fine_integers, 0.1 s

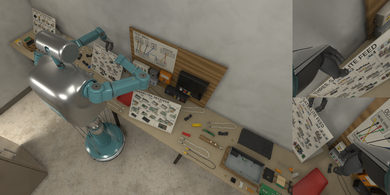R 472 -78 319, -6 -1 -100, 97 24 -6, 35, tips 15 22 125, 21 72 126, 4 72 125. L 603 244 277, -31 2 -95, -95 5 31, 31, tips 15 -24 124, 21 -70 126, 4 -70 125. Base. Camera -265 -771 1418, 45 29 -84, 55 -83 1
47206,-7807,31915,-19119,-24388,686,3483,1521,2210,12456,2109,7188,12557,414,7197,12498,60254,24400,27660,19982,-21155,-3335,3141,1536,-2384,12425,2124,-7036,12551,405,-7016,12500,0,0,0

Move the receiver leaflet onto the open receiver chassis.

47180,-7786,31921,-19116,-24390,684,3531,1473,2139,12379,2107,7149,12486,415,7216,12504,57978,24562,29761,20071,-21050,-3325,3144,1519,-2344,12426,2114,-7110,12523,399,-7037,12506,-9,5,0
